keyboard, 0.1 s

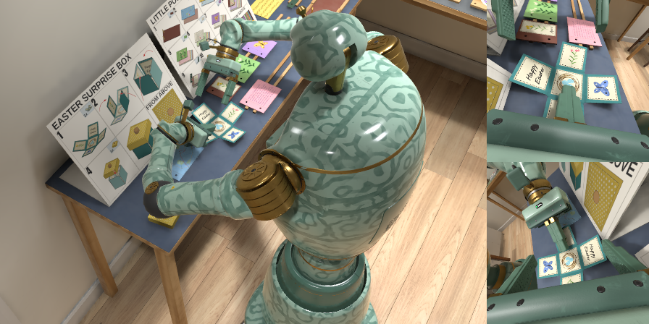R -96 1375 1255, -34 60 -73, -70 36 62, 110. L -100 1440 1184, 55 57 61, 75 -1 -67, 0. Base. Camera 1464, 0 81 59, 100 0 0

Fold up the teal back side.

R> a4 f6 w1 k1 l1 L> f2
